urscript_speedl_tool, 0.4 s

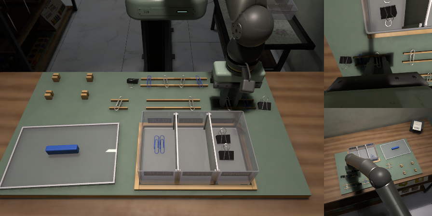R 176 483 423, 1 100 1, -100 1 0, 22. Camera 519, 0 77 64, 100 0 0

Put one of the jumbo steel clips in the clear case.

speedl(in_tool([0.000, 0.001, 0.000, 0.00, 0.00, 0.00]), a=5)
rq_move(255)
